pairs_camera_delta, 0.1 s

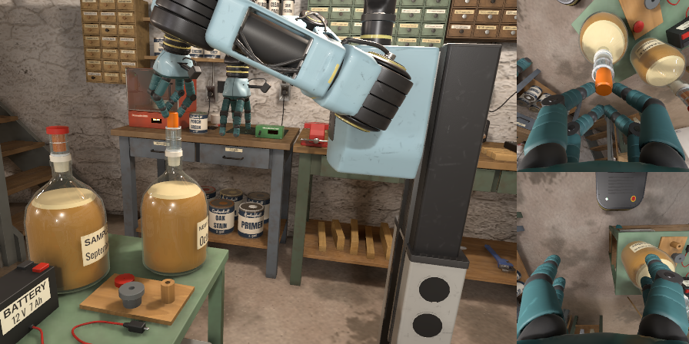R -61 -121 1007, -4 96 27, -20 25 -95, 112, tips 19 -66 131, 19 66 131, -19 66 131, -19 -66 131. L -208 -148 859, -23 86 46, -73 16 -66, 19, tips 19 19 130, 19 -17 131, -19 -4 131, -19 8 131. Base. Camera 487, 4 -96 -27

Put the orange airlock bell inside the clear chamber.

R: position x=+0 y=+0 z=+0 | L: position x=+0 y=+14 z=+4 grip=-15 thumb thumb_x=+0 thumb_y=-8 thumb_z=-3 index index_x=+0 index_y=+13 index_z=-5 middle middle_x=+0 middle_y=+12 middle_z=-6 ring ring_x=+0 ring_y=-13 ring_z=-6 | base forward=+0 left=+0 turn_left=+0.0
